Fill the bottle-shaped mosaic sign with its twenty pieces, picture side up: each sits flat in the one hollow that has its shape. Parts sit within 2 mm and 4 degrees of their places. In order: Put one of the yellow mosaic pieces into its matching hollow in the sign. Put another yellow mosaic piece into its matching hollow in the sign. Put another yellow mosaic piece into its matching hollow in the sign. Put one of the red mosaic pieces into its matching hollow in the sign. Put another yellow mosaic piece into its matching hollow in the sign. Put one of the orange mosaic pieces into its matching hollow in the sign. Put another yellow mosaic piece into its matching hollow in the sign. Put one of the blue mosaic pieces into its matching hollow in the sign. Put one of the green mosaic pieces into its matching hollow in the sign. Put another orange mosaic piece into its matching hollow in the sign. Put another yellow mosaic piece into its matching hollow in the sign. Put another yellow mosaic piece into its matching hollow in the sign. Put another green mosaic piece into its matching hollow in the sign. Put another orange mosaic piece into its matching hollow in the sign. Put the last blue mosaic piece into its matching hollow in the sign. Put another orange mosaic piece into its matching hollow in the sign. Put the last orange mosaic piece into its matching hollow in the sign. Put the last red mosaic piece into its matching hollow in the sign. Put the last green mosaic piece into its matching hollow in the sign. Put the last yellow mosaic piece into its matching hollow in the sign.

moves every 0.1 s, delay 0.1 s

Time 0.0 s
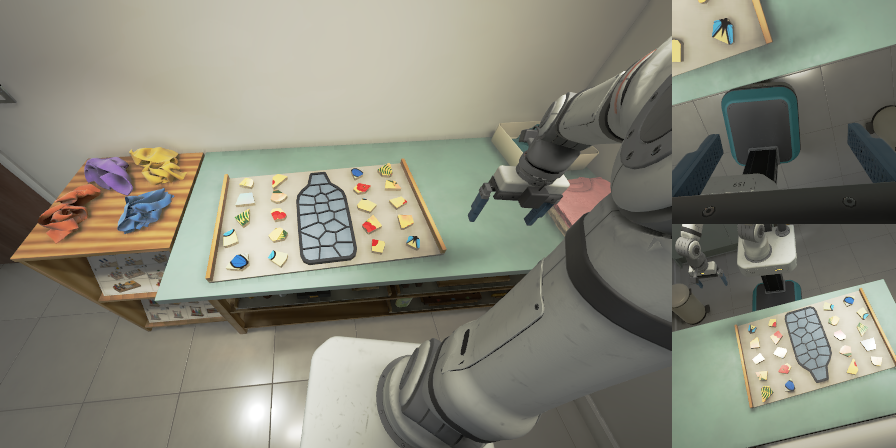C552 R589613345500600500600500492110e545513274

hold
B503500505
B510500518
B519501538
R499501502 B528501558
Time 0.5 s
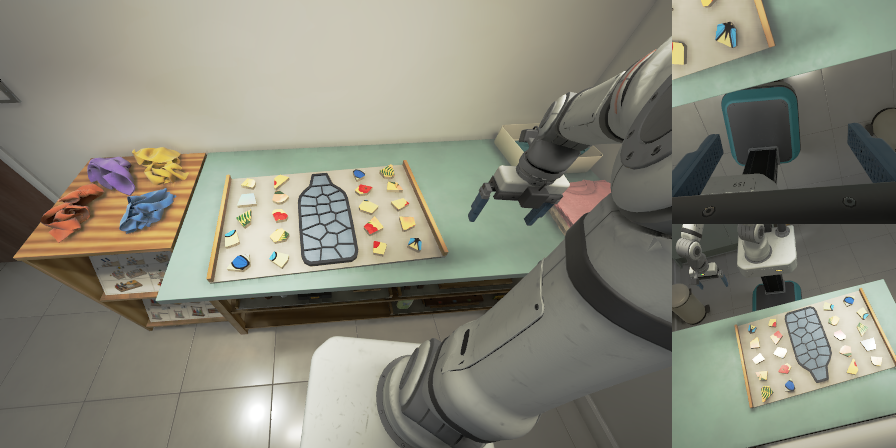C552 R589613345500600500600501492110e545513274

R499500502 B534501574
R499500501 B537502587
B536503591
B532504587
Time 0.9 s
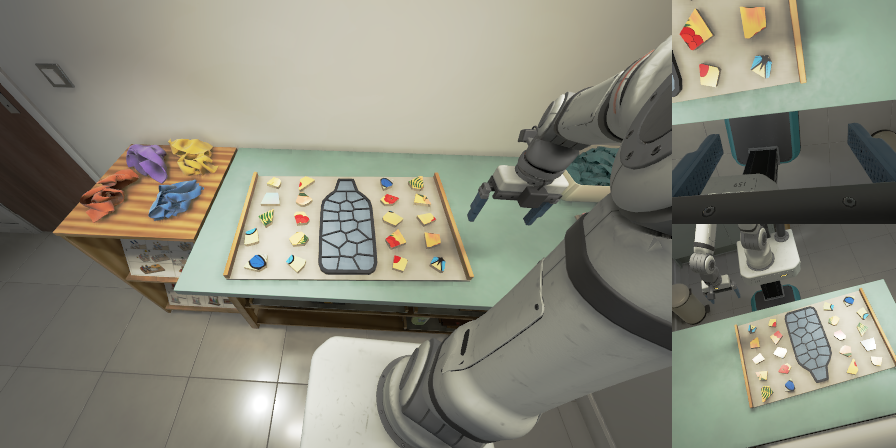C552 R588613345500600500600500492110e545513273

B527505574
B519507553
B509508528
hold
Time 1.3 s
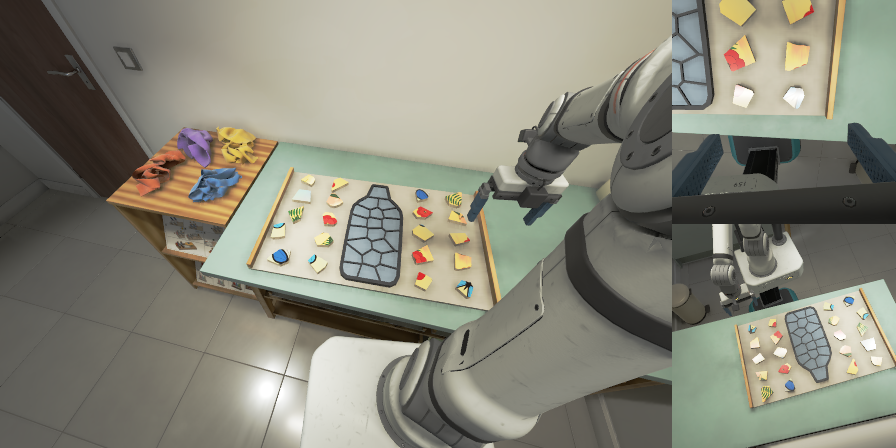C552 R588613345500600499600500492110e545513273

R502499497
hold
hold
hold
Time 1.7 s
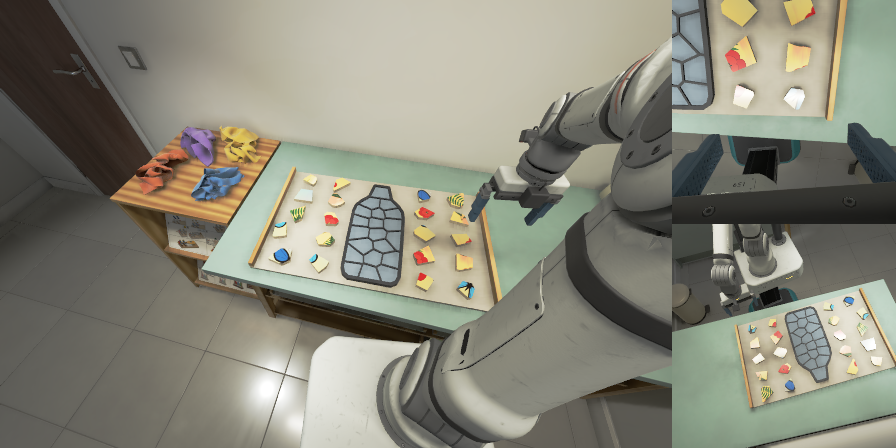C552 R589613345500600500600500492110e545513273

R499499499
hold
hold
R501500502500499500460 B500500500
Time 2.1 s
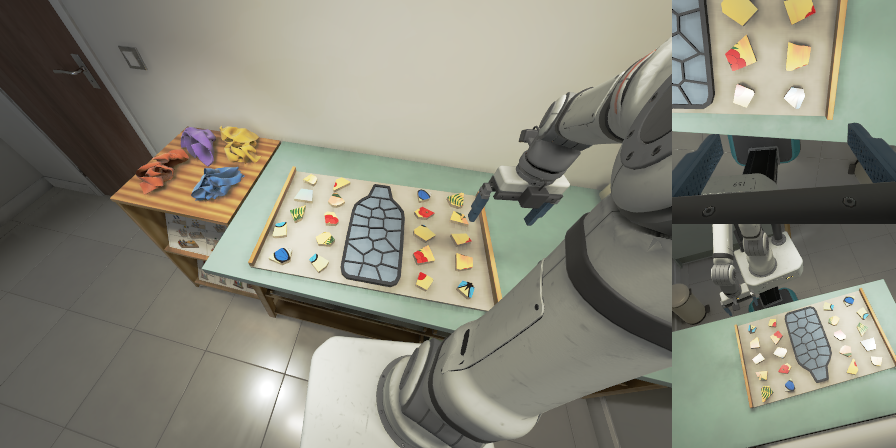C552 R589613345500600500600500492110e545513273

R502501506500499500460
R504505511500498500460
R507511517500496500460
R510519523500494500466
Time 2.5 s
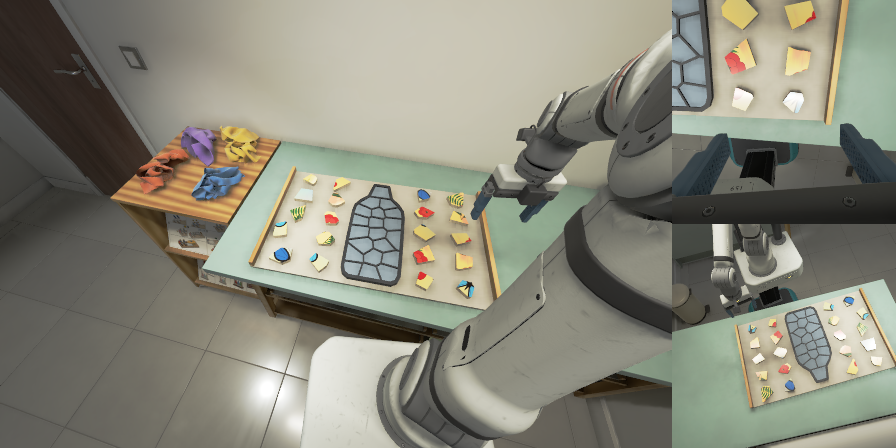C552 R590615350500600500600500496088e548514278

R511528526500494500500
R511537529500494500500
R511544530501493500500
R511550530501493500500
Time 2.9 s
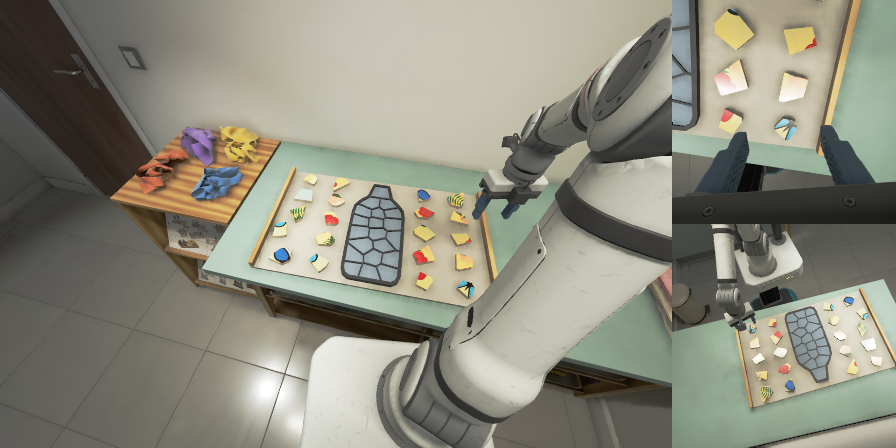C552 R595630362499600500600501506063e558519295

R511555529500493500500
R512561529501493500500
R511565529501493500500
R509559524501494499500
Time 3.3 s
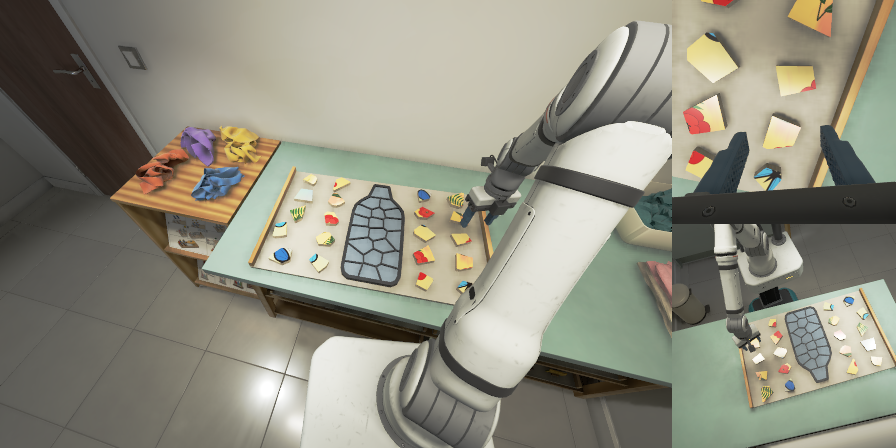C552 R600657374499600499599501516063e569532317

R508548519501496499500
R505532512501497500500
R503519508
R501508503
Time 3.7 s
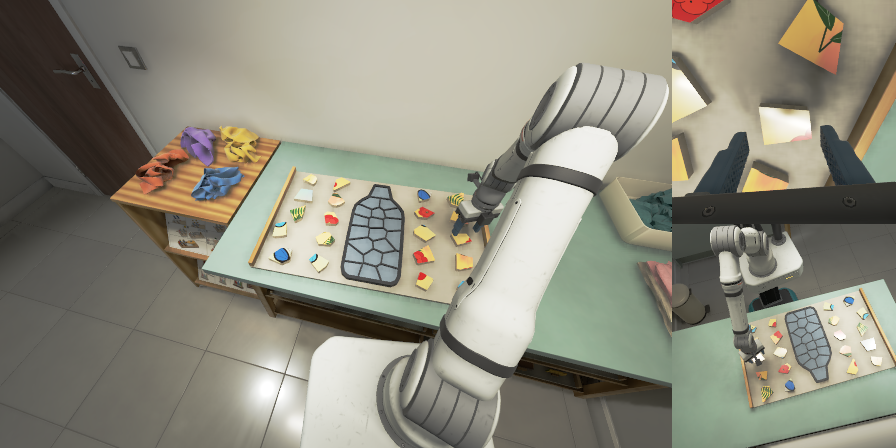C552 R602672380499600500598501521063e574542327

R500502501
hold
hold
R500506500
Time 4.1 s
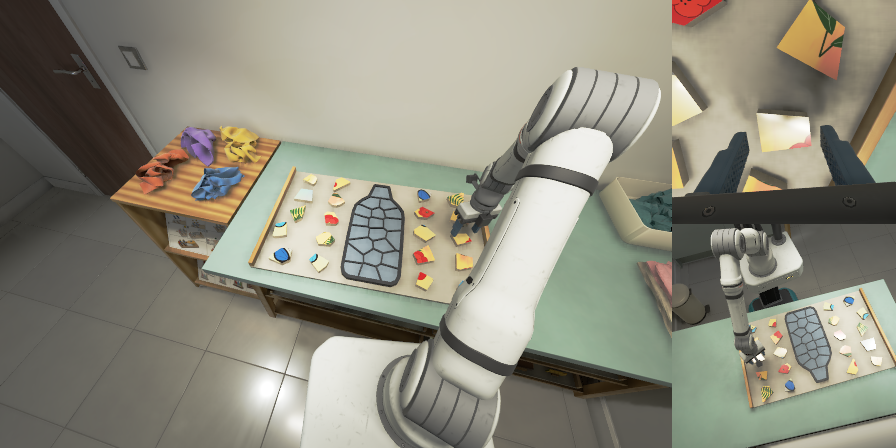C552 R602673381499600500598501521063e575542328

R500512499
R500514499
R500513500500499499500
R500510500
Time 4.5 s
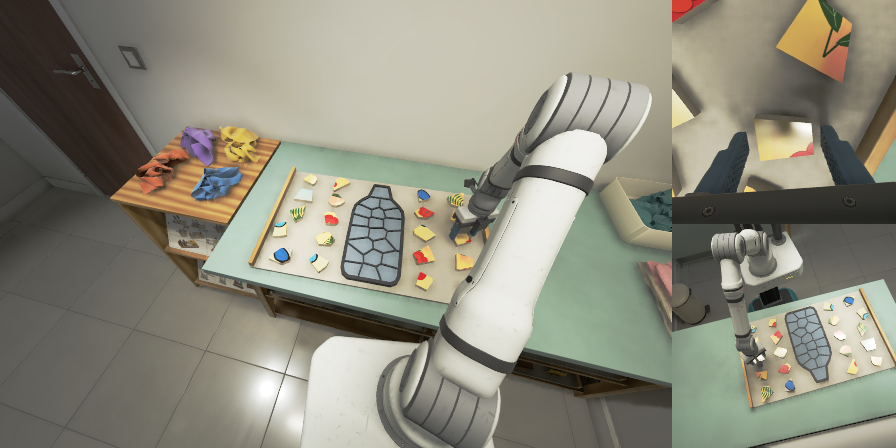C552 R602678381500600500598500521063e576545330

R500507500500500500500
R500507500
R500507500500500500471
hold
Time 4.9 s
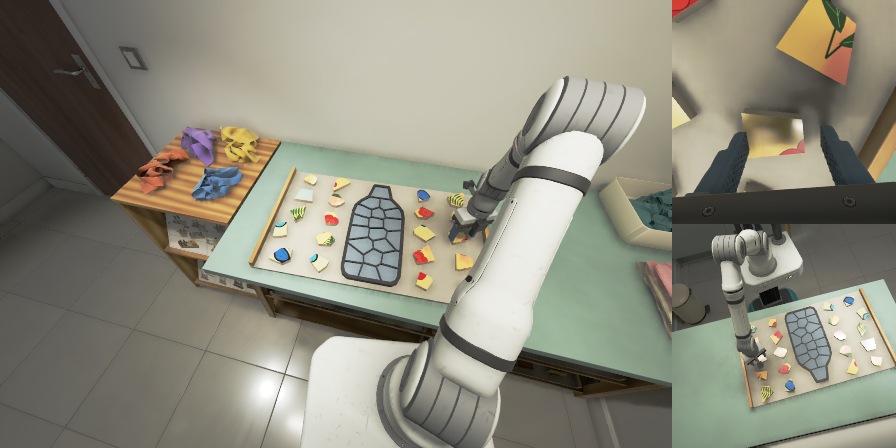C552 R602679381499600500598501522063e577546331

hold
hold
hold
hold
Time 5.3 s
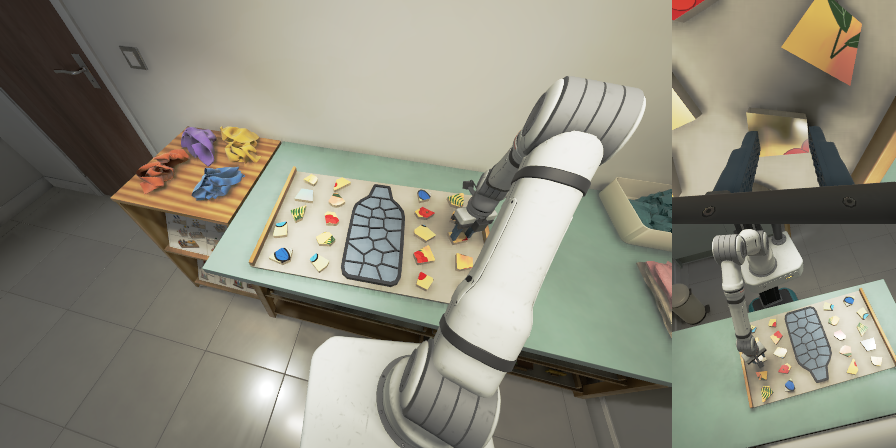C552 R602679381498600500598502522037e577546331

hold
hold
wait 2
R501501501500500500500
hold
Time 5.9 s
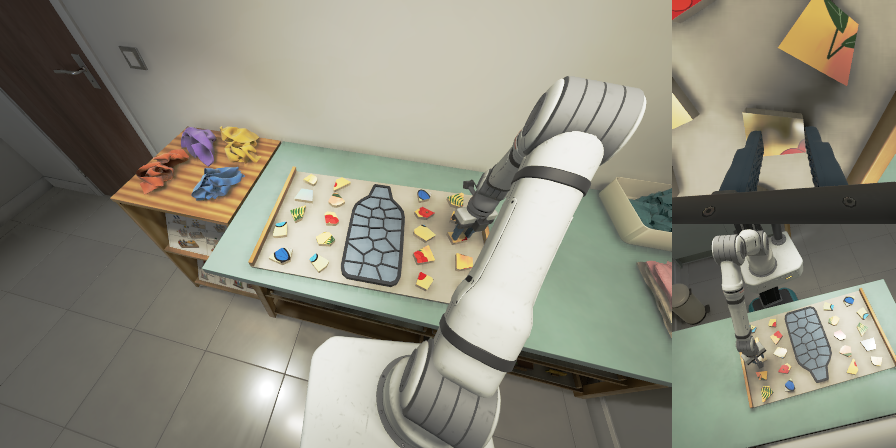C552 R602679381498600500598502522036e577546331

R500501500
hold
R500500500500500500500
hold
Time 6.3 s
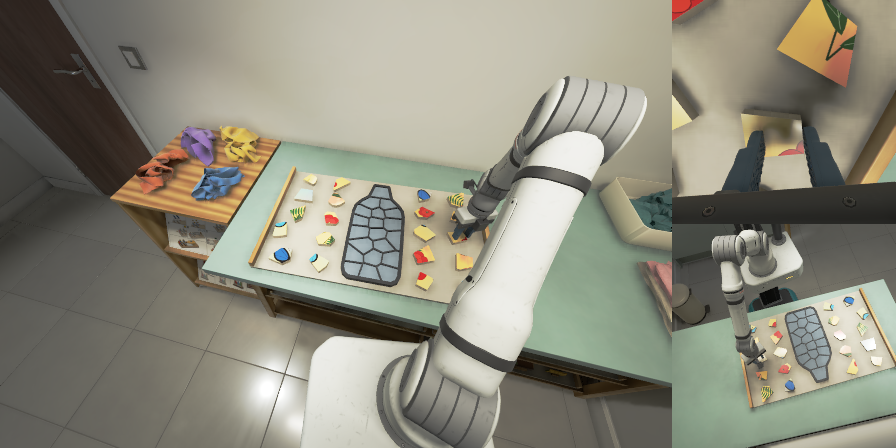C552 R602679381498600500598502522034e576546331

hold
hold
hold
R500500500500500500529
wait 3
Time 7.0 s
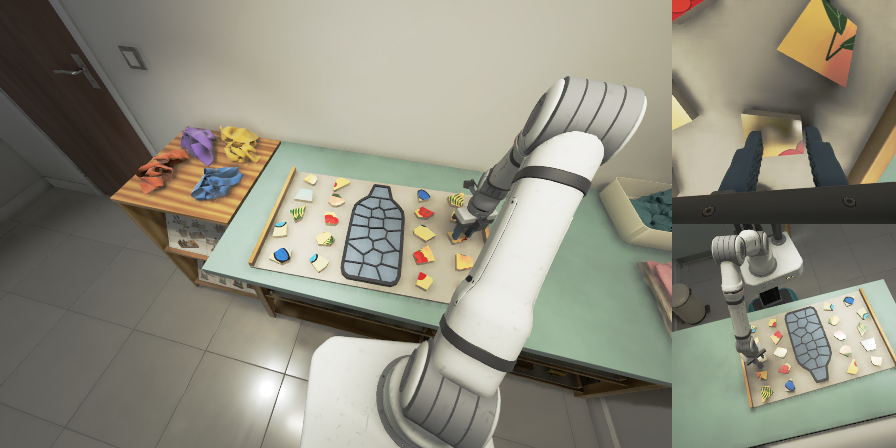C552 R602679381498600500598502522046e576546331

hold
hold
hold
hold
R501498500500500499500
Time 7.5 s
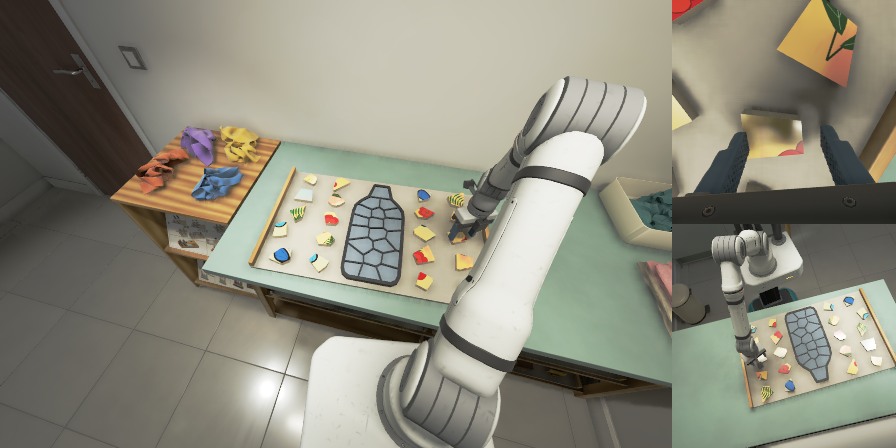C552 R602679381498600500598502522063e577546331

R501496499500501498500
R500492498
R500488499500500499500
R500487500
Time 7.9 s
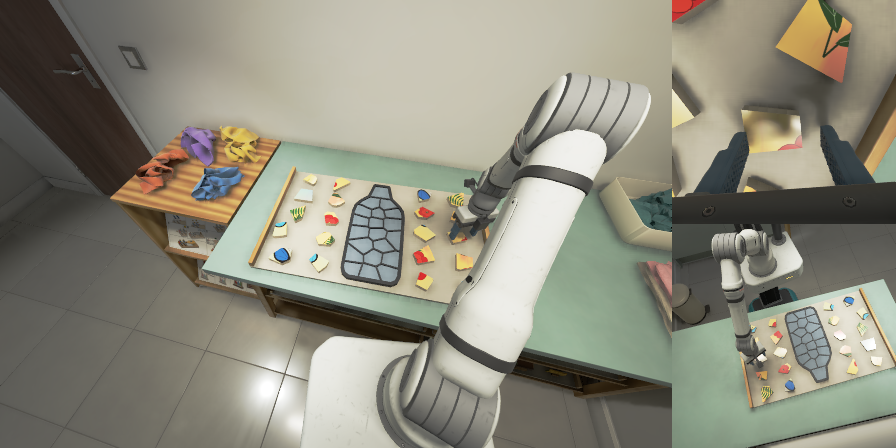C552 R602676380500600500598500521063e575544329

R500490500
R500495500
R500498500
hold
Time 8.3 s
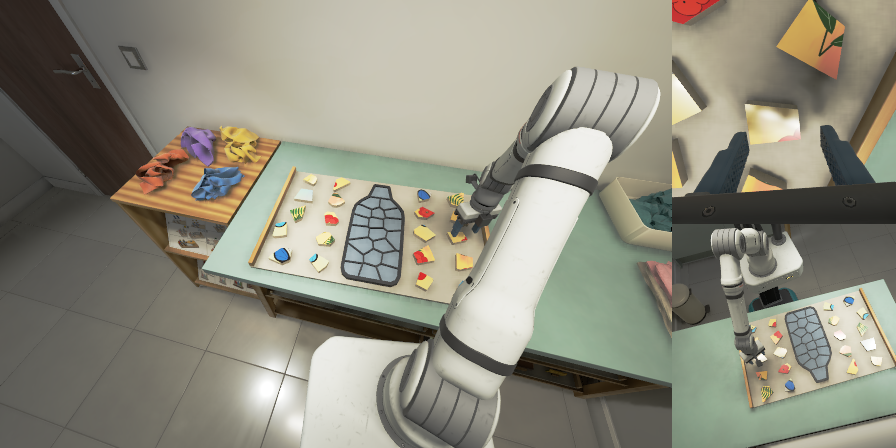C552 R602673381500600500598500521063e574542328

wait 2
R499500500
R498499501
R495499503500501500500
R493500504
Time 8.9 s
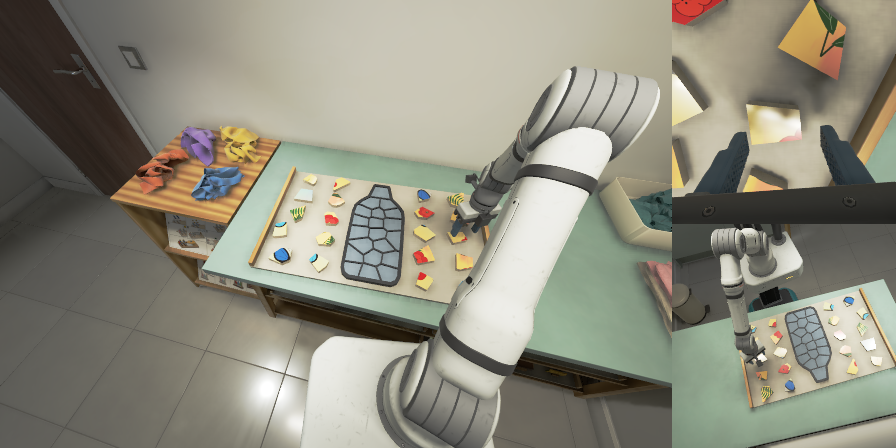C552 R601672381500600500598500521063e574542328

R494500503500501500500
R497500502
hold
hold
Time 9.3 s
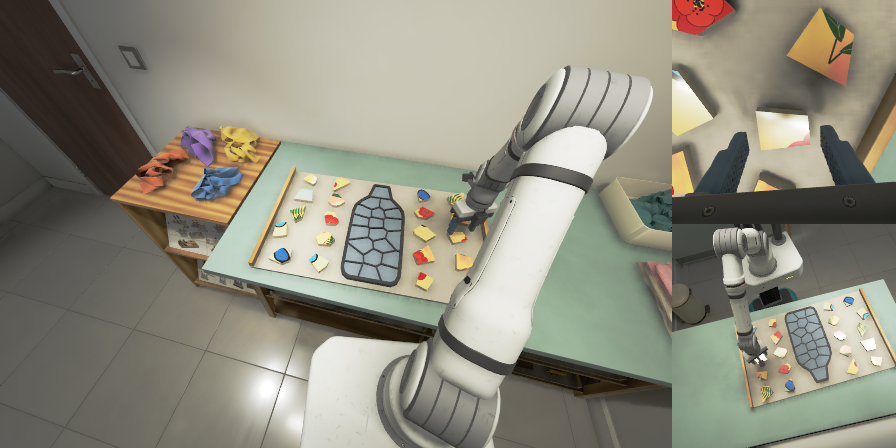C552 R599673382500600500598500520063e573542329

hold
R500507500501501500500
R500513500
R500515500
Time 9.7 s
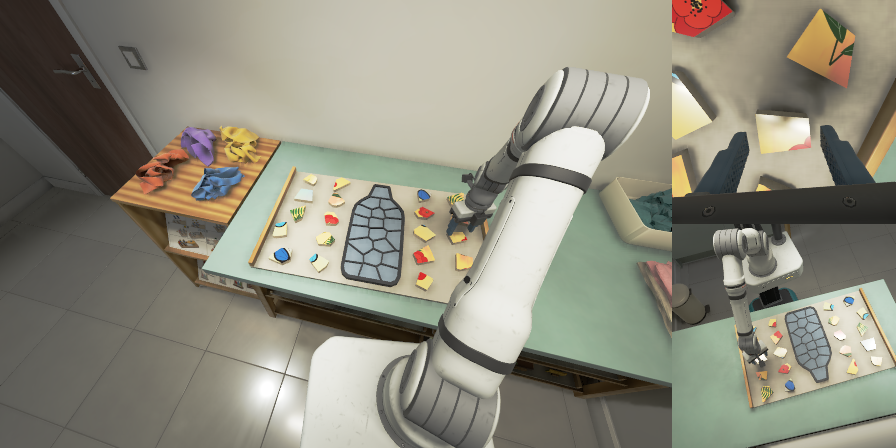C552 R599675382500600500598500519063e574544330

R500513500
R500509500
R500507500
R500504500
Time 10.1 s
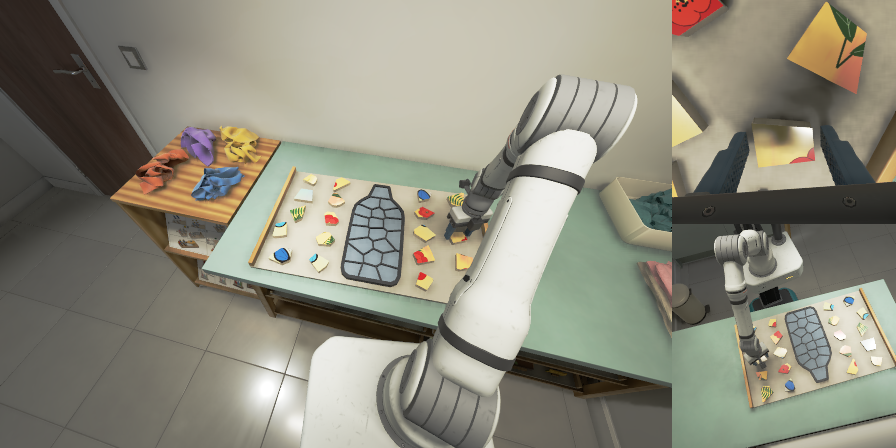C552 R599680382500600500598500519063e575546332

R500502500
hold
R500500500500500500471
hold
hold
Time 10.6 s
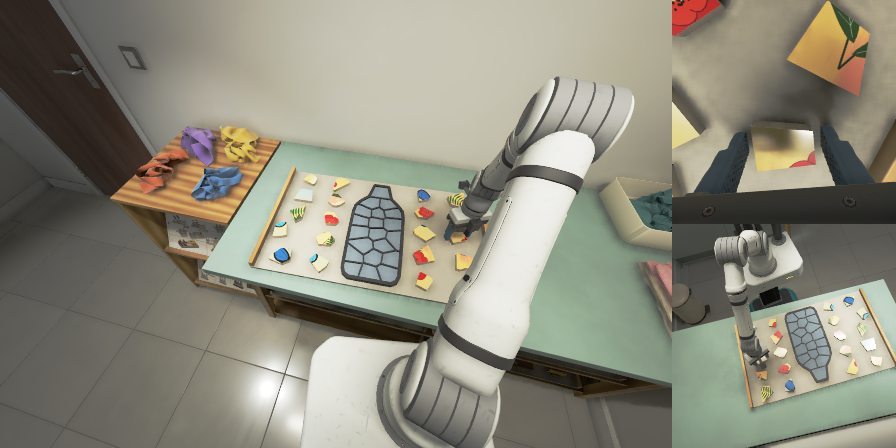C552 R599681382500600501598500519061e575547332

hold
hold
hold
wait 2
R500492500
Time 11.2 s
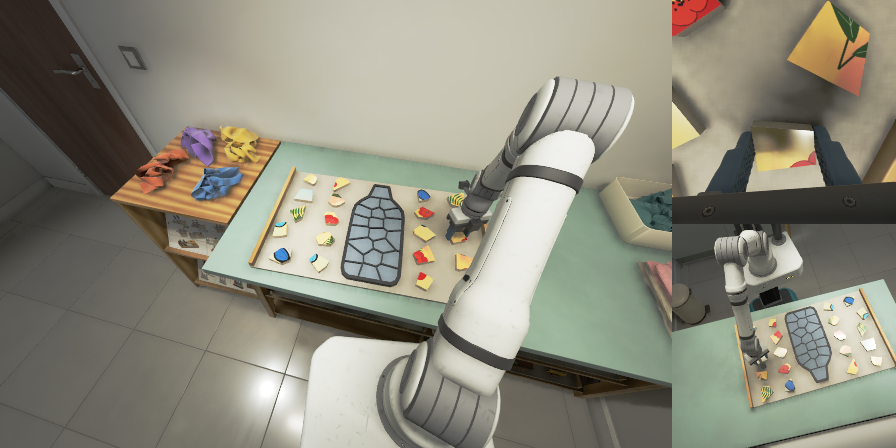C552 R599681382500600500598500519051e575547332

R499484500
R495479500
R489480501500501500500
R479483505500503500500
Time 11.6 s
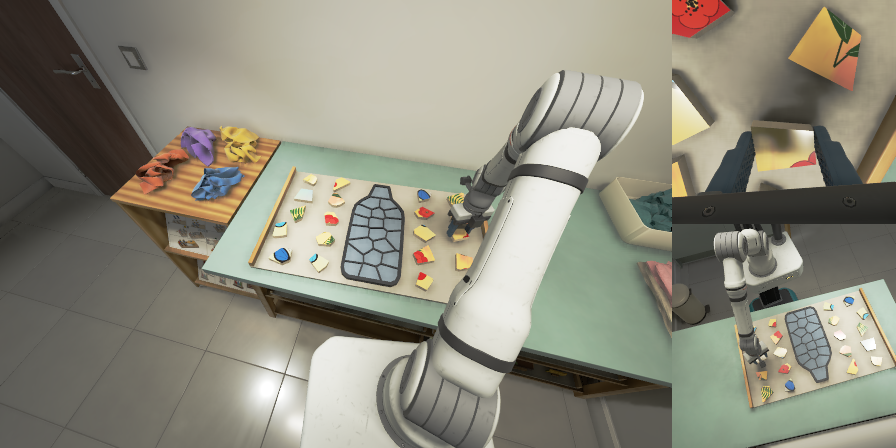C552 R598674383500600501598500519051e572542329

R469487507500505501500
R458491509500506501500
R449494511500507500500
R445497512500507500500
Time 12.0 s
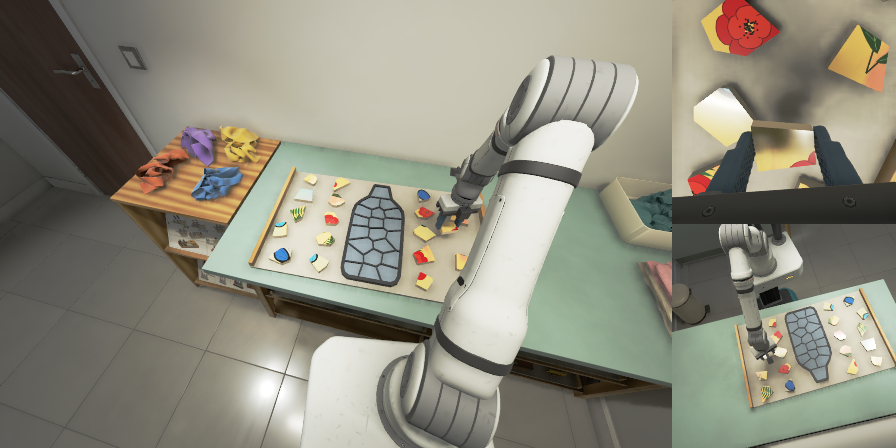C552 R583669386500600501599500511051e561538329

R445499512500507500500
R446500512500508501500
R445500512500508501500
R445500513500507501500
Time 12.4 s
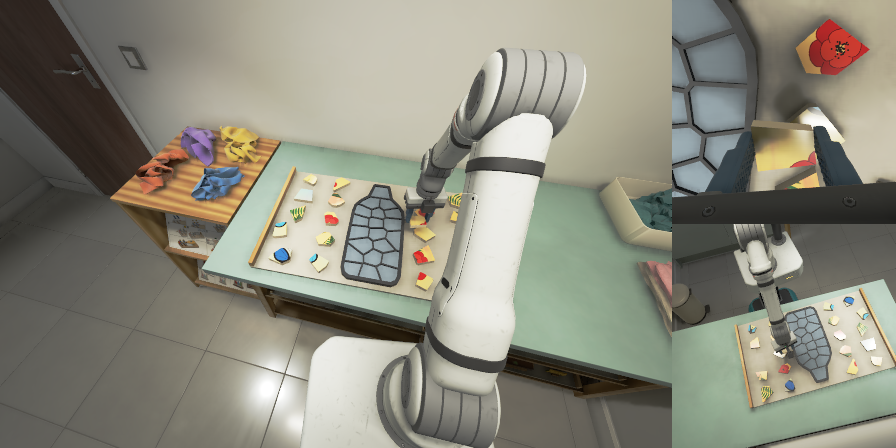C552 R559669391500600500600500499051e549538332

R446500513500507500500
R446501512500508500500
R447503512500507501500
R454505510500506501500
